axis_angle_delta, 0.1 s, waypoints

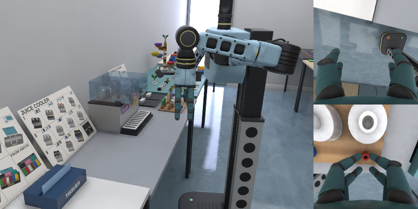R 173 -648 31, 0 0 -100, -20 -98 0, 15, tips 19 -16 131, 19 16 131, -19 16 131, -19 -16 131. L 235 527 378, 0 0 -100, 0 -100 0, 112, tips 19 66 131, 19 -66 131, -19 -66 131, -19 66 131. Base. Camera 259 1354 677, 7 -94 -33, -100 -8 2

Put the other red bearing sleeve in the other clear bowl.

right position: 0.0 0.0 0.0; gripper: 0.0; thumb: 0.0 0.9 -0.3; index: 0.0 -1.5 -0.6; middle: 0.0 -1.3 -0.5; ring: 0.0 1.3 -0.5
left position: 0.0 0.1 0.0
base: 0.0 0.0 0.0
